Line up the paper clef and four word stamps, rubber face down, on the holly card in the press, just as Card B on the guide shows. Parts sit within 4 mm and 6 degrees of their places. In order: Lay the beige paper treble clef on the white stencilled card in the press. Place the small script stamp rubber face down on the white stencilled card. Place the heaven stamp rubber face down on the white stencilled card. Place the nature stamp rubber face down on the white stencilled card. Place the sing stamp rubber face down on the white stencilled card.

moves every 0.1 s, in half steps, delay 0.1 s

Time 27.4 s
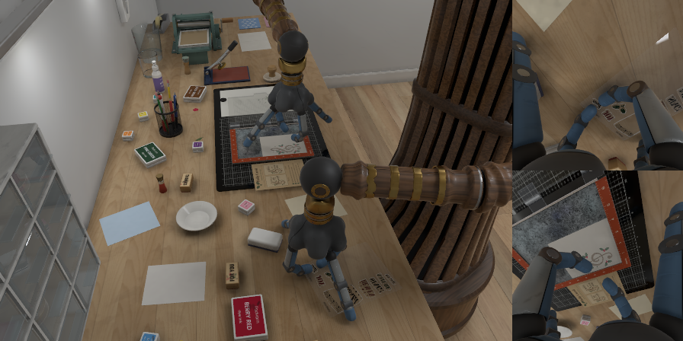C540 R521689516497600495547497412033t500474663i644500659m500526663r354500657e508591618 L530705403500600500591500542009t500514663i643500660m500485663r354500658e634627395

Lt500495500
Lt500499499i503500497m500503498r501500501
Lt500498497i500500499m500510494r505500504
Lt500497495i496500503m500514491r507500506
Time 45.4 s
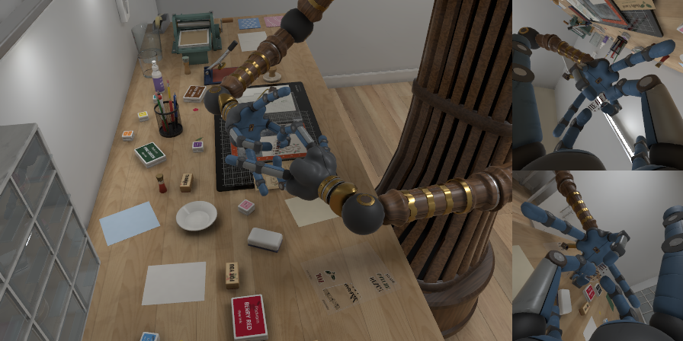C540 R510653453557499418420474446019t500482663i638500664m500520664r362500664e532633593 L510653453443501582481597486042t500532663i639500663m500470663r361500664e651647425

R482502549519506504500 L538502456484500491500t500501500i503500497r496500497
R481508573534510508500e486452587 L557508435475502484500i505500495r494500495e536486457
R484516590547514510500e475426611 L570516425465502477500t500499499r493500494e543476438
R488520593553516509500e471408610 L574520420457502474500i505500496e547468430
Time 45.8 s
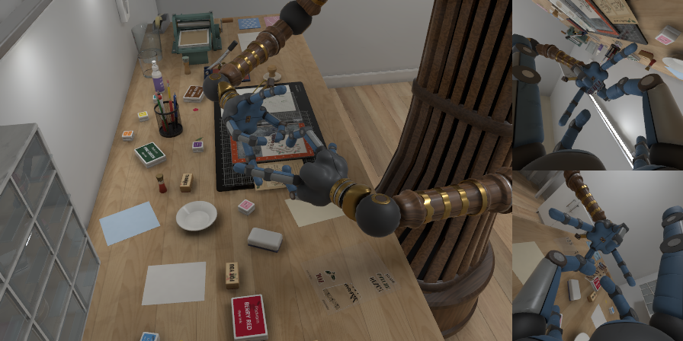C540 R506655463552513416418480446019t500482663i637500665m500520664r363500665e531627605 L517655445444514582488596476048t500534663i639500664m500467663r359500662e656647421

R495524588553516509500e464398596 L573524425457504474500i507500494e541464428
R498526583552514511500e469402576 L571528428459504472500r497500497e536460427
R501528580553514509500e475416558 L568532431457504471500r495500496
R505532578554516510500e465408544 L570536432455504470500
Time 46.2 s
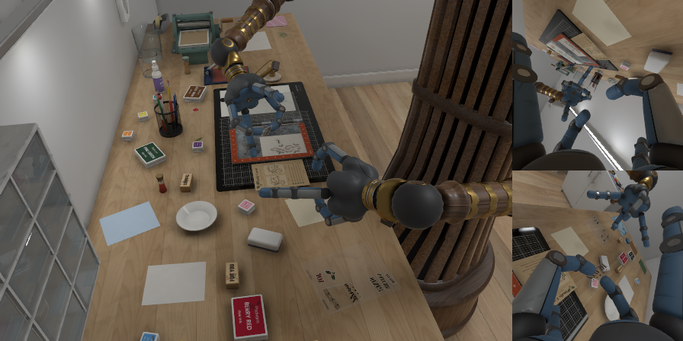C540 R504662483540549423413495452019t500482663i637500665m500520664r363500665e526607627 L533661428451548572506585447047t500534663i644500660m500466664r358500661e667640408

R506536579557516510500e450396528 L570538432455504470500r497500497
R507538578557516510500 L569540434454502471500
R508540573557516510500 L567544435453502470500
R511544570557516510500 L564548440454504468500i502500498
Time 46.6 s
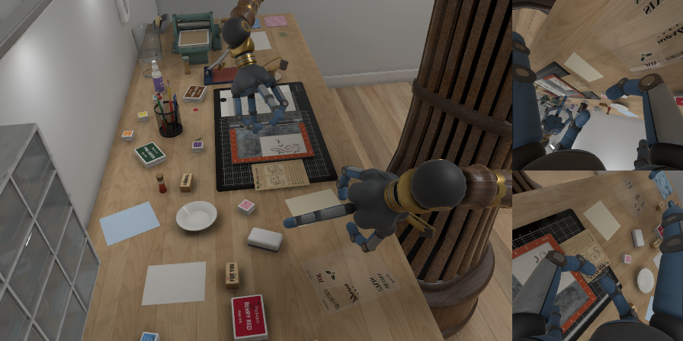C540 R504671501526580446407506464019t500482663i637500665m500520664r363500665e518586635 L548671412465579551521559422047t500534663i644500659m500466664r354500658e674631396

R510550567557518510500 L562552443454504468500
R509558562559518511500 L558562448454502468500
R510564554557516510500 L552568454453502470500
R507560538546512509500 L537562467463502476500
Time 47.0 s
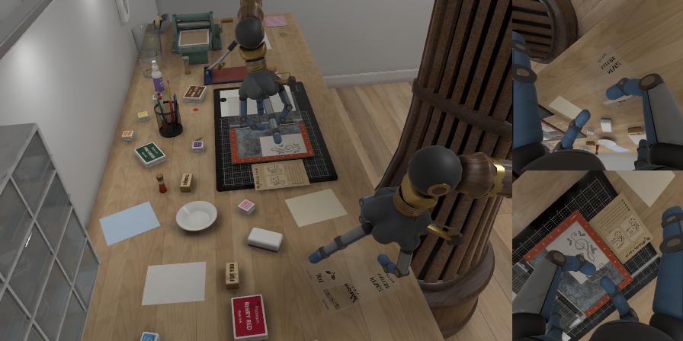C540 R506683518515597482402511481019t500482663i637500665m500520664r363500665e506576627 L562684398487597520529524407047t500534663i644500659m500466664r354500657e676623387

R505552521530508507500e471520439 L519552484475502484500i503500497
R506532509516504502500e483514463 L510532497
Re493508482 L504510501495500496500
hold
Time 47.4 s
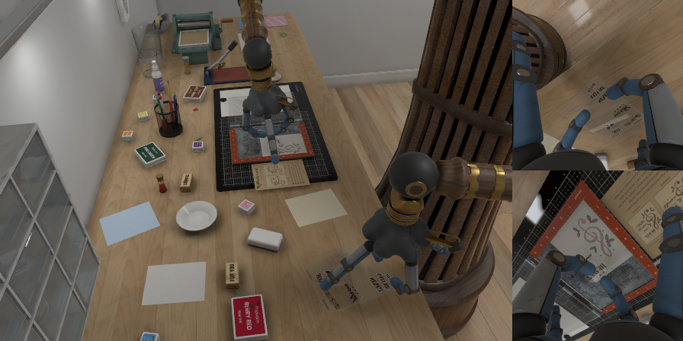C540 R506694524510599505401510490019t500482663i637500665m500520664r363500665e500579615 L568695392499600501530501405047t500534663i644500660m500466664r354500657e673621384

hold
hold
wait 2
L500500503
hold
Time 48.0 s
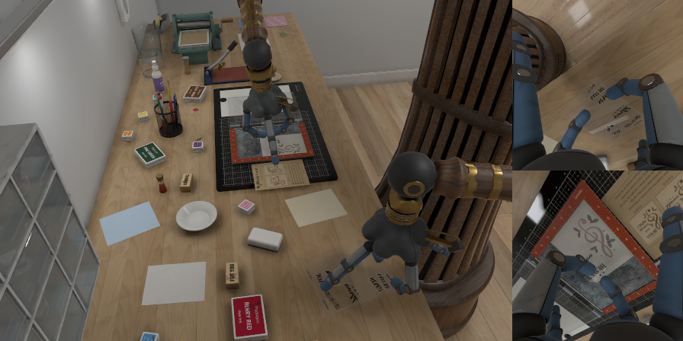C540 R506694524510599505401511490019t500482663i637500665m500520664r363500665e500579614 L568695392500600500530500405047t500534663i644500660m500466664r354500657e672621384

hold
hold
R500512500 L503510500
R498524499502500501500 L503520500
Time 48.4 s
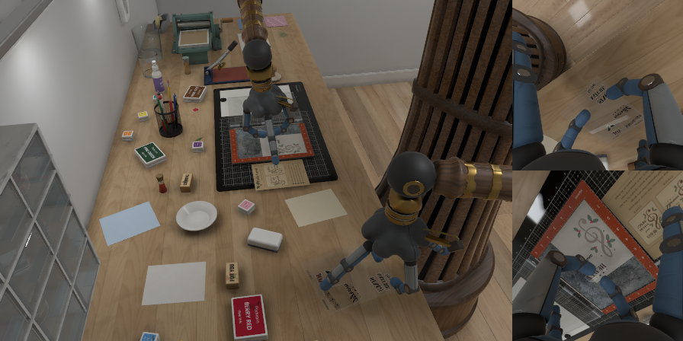C540 R506694524510599505401511490019t500482663i637500665m500520664r363500665e500579614 L568696392500600500530500405047t500534663i644500660m500466664r354500657e672621384

R500518500 L503524500
R502506501 L503522500
R502510501 L503524502
R503518500 L503524502
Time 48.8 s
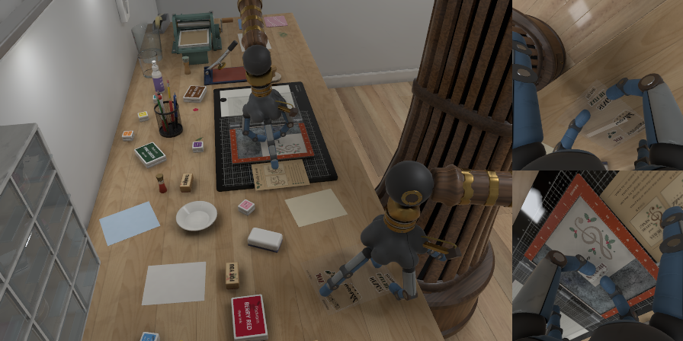C540 R506698524510599506401510490019t500482663i637500665m500520664r363500665e500581613 L568701392500600500530500405047t500534663i644500660m500466664r354500657e672622385

R503518500 L503518500
R500510500 L500510500
L500504500
hold
